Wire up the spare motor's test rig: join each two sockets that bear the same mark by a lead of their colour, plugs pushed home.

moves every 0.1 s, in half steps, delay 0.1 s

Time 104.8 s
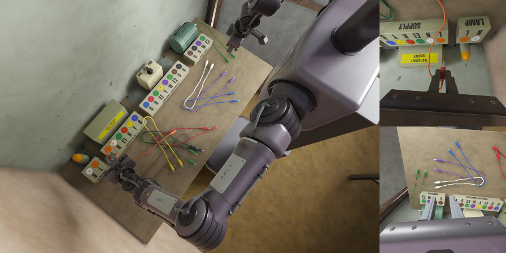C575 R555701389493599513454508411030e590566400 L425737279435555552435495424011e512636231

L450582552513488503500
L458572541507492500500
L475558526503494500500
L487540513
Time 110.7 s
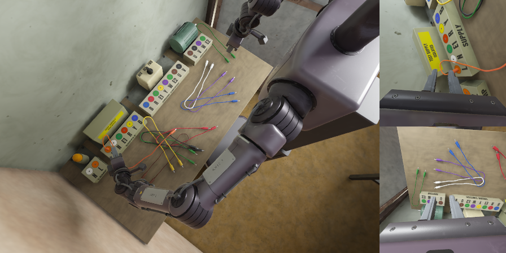C575 R555701389493599513454508411030e590566400 L433743283462555574511583445024e512645234

L615464482508514489500
L622468485500520500500
L622480495493522500503
L620496508486520492500
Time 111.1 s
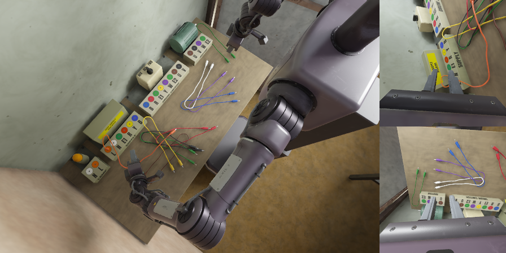C575 R555701389493599513454508411030e590566400 L458736280474556579509583444024e516630227

L603514523481516478506
L575532540478508463500
L550544550475500453500
L533548553472494451500
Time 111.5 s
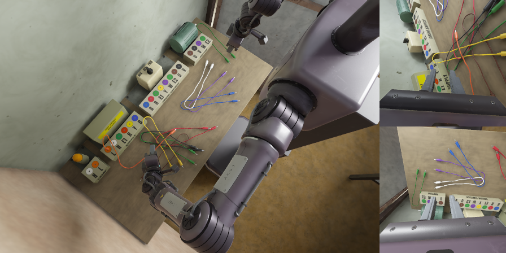C575 R555701389493599513454508412030e590566400 L475742288495571570525569432030e517625226

L521548551469490451500
L514548548471488453500
L512546547471486453500
L515546547468484453500e461582561
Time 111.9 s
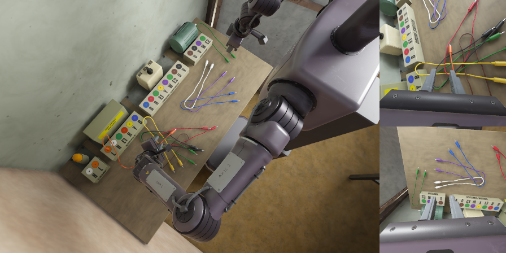C575 R555701389493599513454508411030e590566400 L478752300518582554552538424030e511641233

L520544540471486455500e461572571
L527538528479486459500e469560567
L530534513484488465500
L524526505490492477500
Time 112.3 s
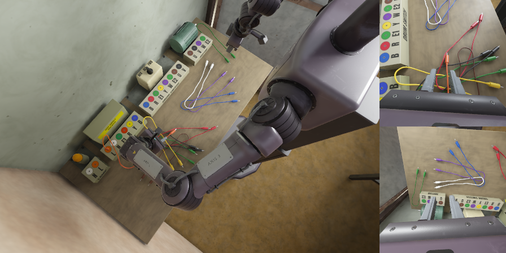C575 R555701389493599513454508412030e590566400 L483761306539581543568506427030e504655247

L516516502494496488500
L509506502498498496500
hold
hold
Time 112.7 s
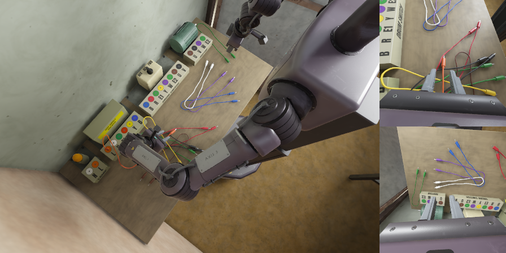C575 R555701389493599513454508411030e590566400 L485763307543580542569500428030e504657250

hold
L508508506496500505500
L516516512491500508500
L525526519487500513500
L532536524485500516500e520528493
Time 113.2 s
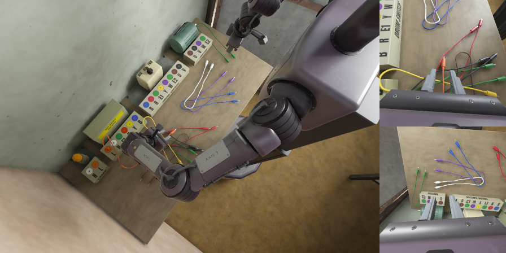C575 R555701389493599513454508412030e590566400 L486765308540583538569500428030e505658249

L531542526485500516500e526542499
L527544521487500513500e521540506
L516536515494500508500e513528510
L508526506498500503500
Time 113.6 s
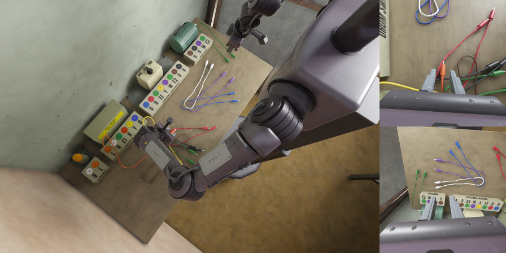C575 R555701389493599513454508412030e591566400 L492774314531590529569500428030e509666250

L503514502
hold
hold
L503500500500500500470
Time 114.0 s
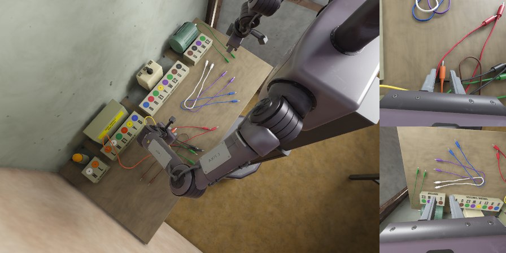C575 R555701389493599513454508412030e590566400 L493777314530591529569500428030e509667250

hold
hold
hold
hold
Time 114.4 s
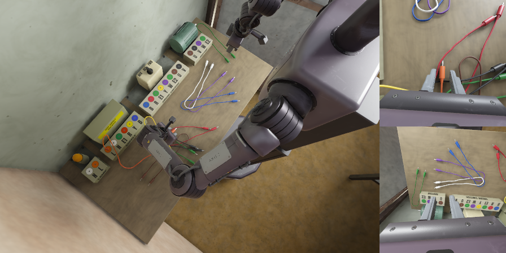C575 R555701389493599513454508411030e590566400 L493777314530591529569500428023e509667250

hold
hold
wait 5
L504504501
hold
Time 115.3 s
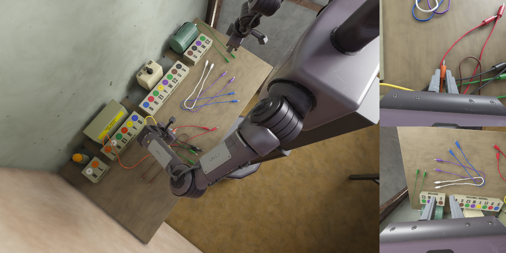C575 R555701389493599513454508412030e590566400 L493777314530591529569500428011e509667250

hold
hold
L503486500
L498466499500502503500
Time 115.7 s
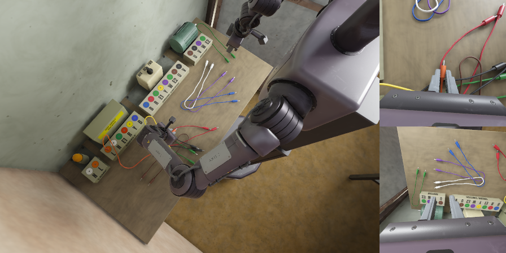C575 R555701389493599513454508411030e590566400 L493776314530591529569500428011e509666250

L484446491503508512500
L471432483506516522500
L454434475508528529500
L444446468507538533500
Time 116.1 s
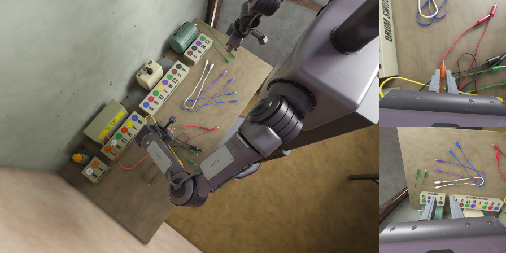C575 R555701389493599513454508411030e590566400 L487764311522593529562510422011e509655241

L435456463505540536500
L434462457502540540500
L435466450498538542500
L434468442493532545500
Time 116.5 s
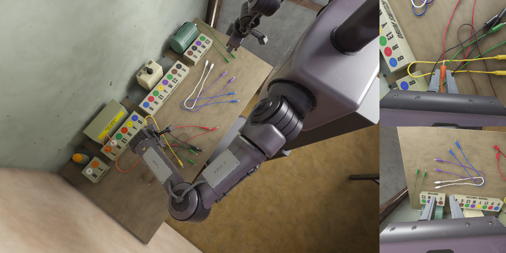C575 R555701389493599513454508411030e590566400 L473754302503596528529526408011e511644234

L431468435489522547500
L432470428485514549500
L427476427487510550500
L422482428491510548500
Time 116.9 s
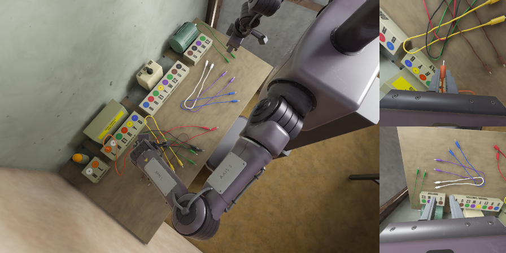C575 R555701389493599513454508411030e590566400 L457747287472594521505523403011e514632229

L413488436495514546500
L404492444498518546500
L398496455500520546500
L394502464499520544500
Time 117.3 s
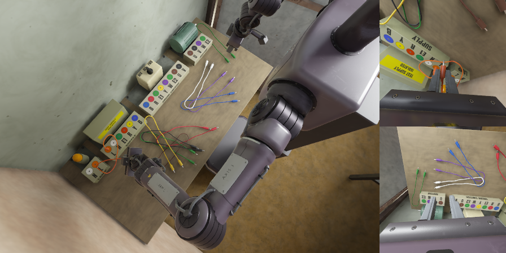C575 R555701389493599513454508411030e590566400 L436744273444580523486517403011e514632228

L391508477494518541500
L390514489489516537500
L402528503488510529500
L422542513493506520500
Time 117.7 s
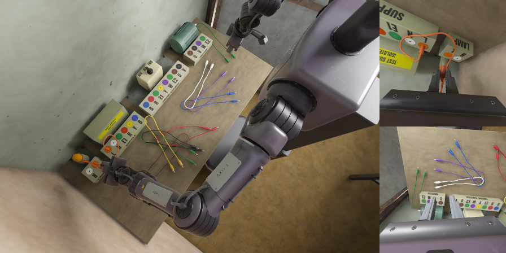C575 R555701389493599513454508411030e590566400 L412747268426562527469505405011e512651235

L452544516497502510500
L479538514499500504500
L496522509
hold
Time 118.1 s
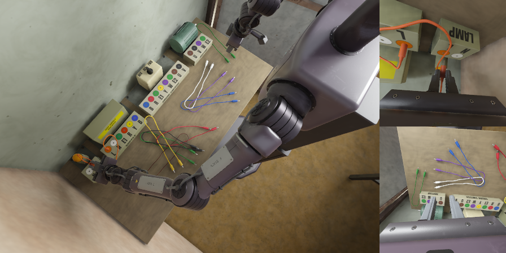C575 R555701389493599513454508412030e591566400 L402755271423557527467500406011e511663245

hold
hold
L500508503506500509500
L502514501511500516500
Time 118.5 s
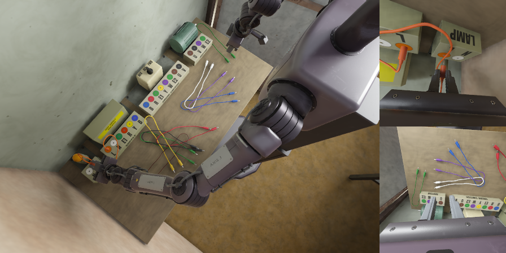C575 R555701389493599513454508412030e590566400 L402755271422556528467500406011e511665246

L504514501507500513500
L503510500
L502512501
L502512501
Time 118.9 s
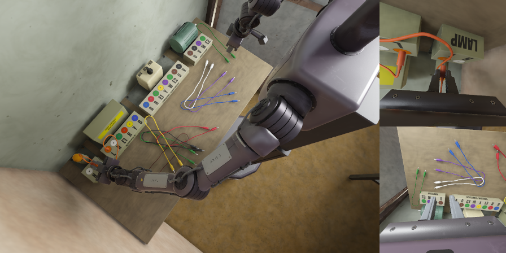C575 R555701389493599513454508412030e590566400 L402758271418549530467502406011e512671251

L503514500
L504516501
L506518499
L506520499
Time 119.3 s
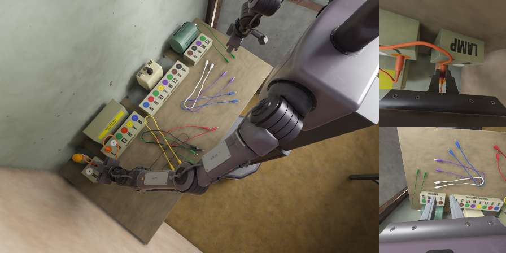C575 R555701389493599513454508411030e590566400 L402761271418548530467502406011e512673254

L506522499
L507524500
L507524500
L507522500
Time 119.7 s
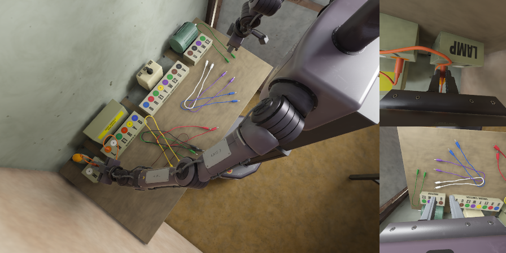C575 R555701390493599513454508411030e590566400 L402761271417547530467502406011e513676257

L504516501
L504510501
L504506501
L504502501
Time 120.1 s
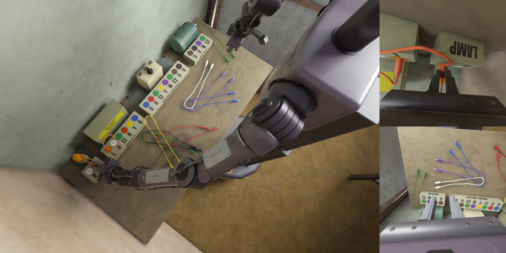C575 R555701389493599513454508411030e590566400 L402761271417548530467502406011e512674255

hold
hold
L506498502497500500500
L507492500496500502500
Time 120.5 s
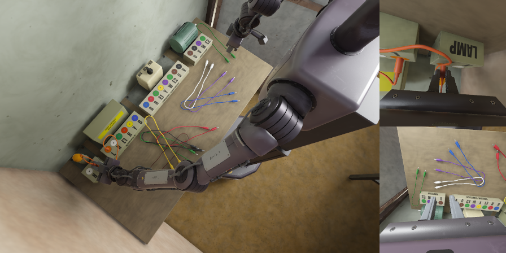C575 R555701389493599513454508412030e590566400 L402761271418549530467501406011e512673254

L507488500
L504482501
L503476500
L503474500
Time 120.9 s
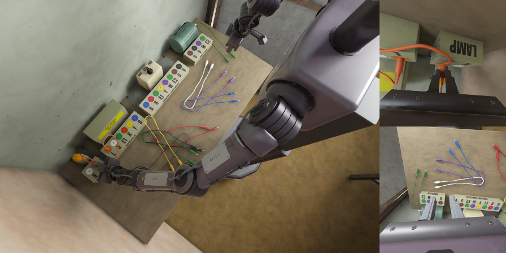C575 R554701389493599513454508411030e591566400 L402760271418549529467500406011e513670249

hold
hold
hold
hold
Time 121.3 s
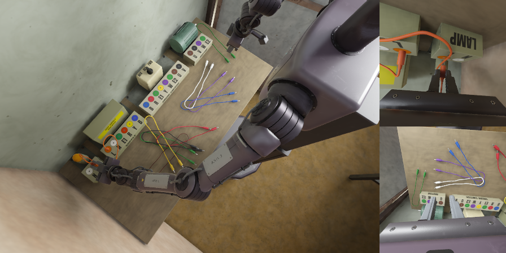C575 R555701389493599513454508412030e590566400 L402757271418549529467500406011e513669249

hold
L504500501500502497500
L503500500499504494500
L502502501501508496500
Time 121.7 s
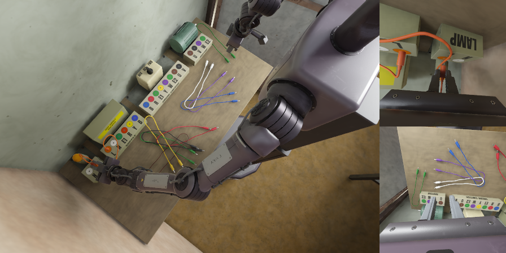C575 R555701389493599513454508411030e590566400 L402757271419550530466500406011e512669248

L502504501501510498500
L505504504500510500500
L508504506499510502500
L511502508499510502500
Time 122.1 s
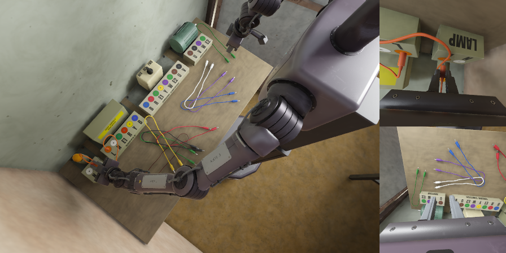C575 R555701389493599513454508412030e590566400 L403758271422551536459501409011e512670250

L513498510500510500500
L514498511500510500500
L514500511500510500500
L513500513500508500500
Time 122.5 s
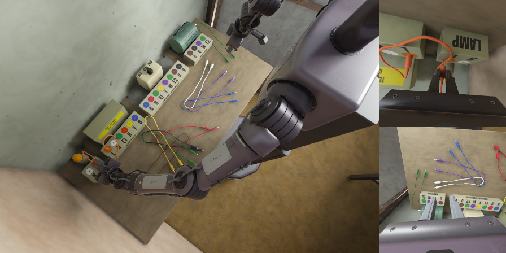C575 R555701389493599513454508412030e590566400 L405758273425551541452501412011e512669249

L508500509500506500500
L505500504500506500500
L501500498500506500500
L495500494500506500500
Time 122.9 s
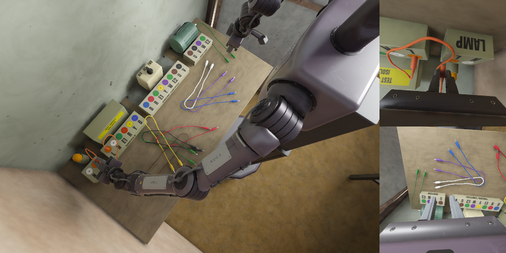C575 R555701389493599513454508411030e590566400 L406758275427551545448501415011e512669250

L490498490
L490498487500502500500
L493500487500502500500
L491498488
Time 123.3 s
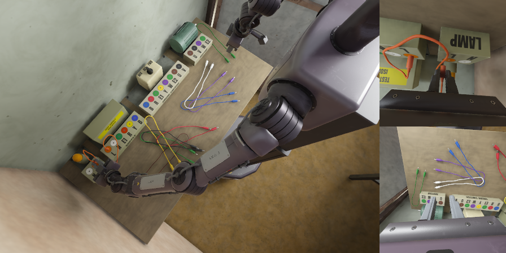C575 R555701389493599513454508412030e590566400 L404758272429551547445501416011e510671255

L494500491
hold
L503500500
hold
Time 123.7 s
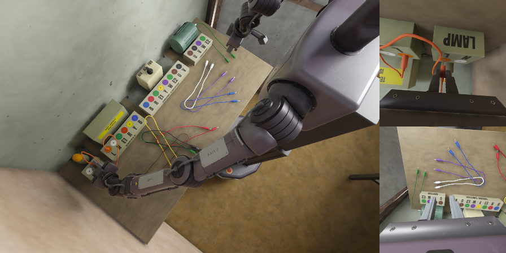C575 R555701389493599513454508411030e590566400 L402758271429551548445501416011e510673258

hold
hold
hold
L502504501497500498500
L498510499495500496500
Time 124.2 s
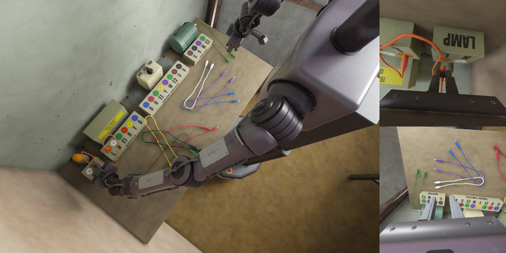C575 R555701389493599513454508411030e590566400 L402759271429552547445501416011e509672258

L495510496497500498500
L501516498
L504514501
Le495496506
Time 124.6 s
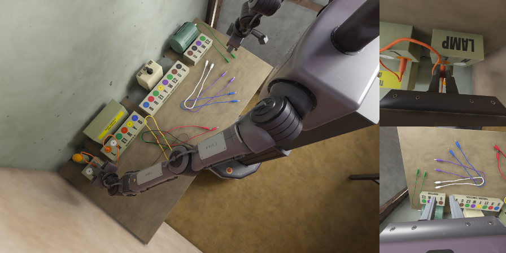C575 R555701390493599513454508412030e590566400 L402761271429553546445500416011e507675267

L506506499501500498500
hold
hold
L504504501
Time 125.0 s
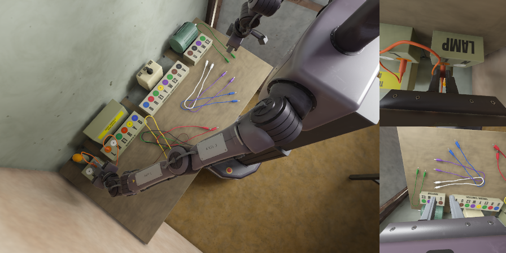C575 R555701389493599513454508411030e590566400 L402761271429553547445501416011e507675267

hold
L504502501498500496500e505494476
L504500501e510490454
L506494499e509488452
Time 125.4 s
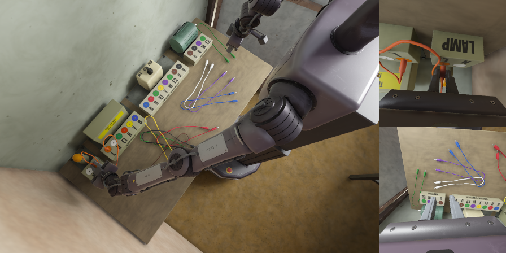C575 R555701389493599513454508411030e590566400 L402761271430554546445501416011e508674262

L504486501
L504480501
L503472502
L503476502
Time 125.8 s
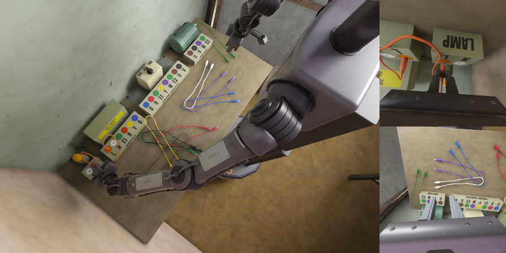C575 R555701389493599513454508411030e591566400 L402757271430555546445501416011e510670253

L504486501
L502492501
hold
hold
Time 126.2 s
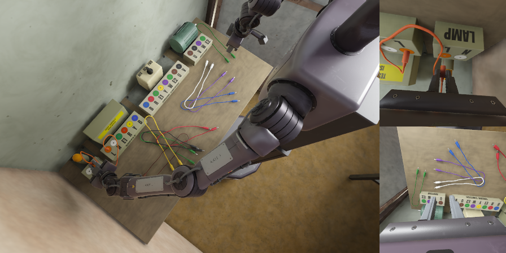C575 R555701389493599513454508412030e590566400 L402756271430555546445501416011e510668251

hold
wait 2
L503498500
hold
hold
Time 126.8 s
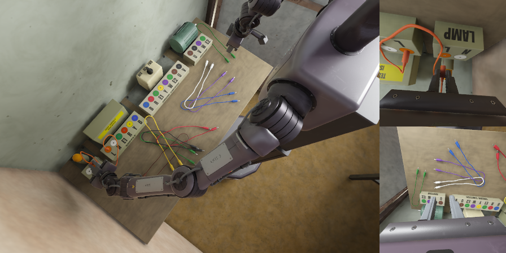C575 R555701389493599513454508412030e590566400 L402755271430555546445501416011e511668250

hold
L504506501498500499500
L506512499495500496500
L504512501
L503512500
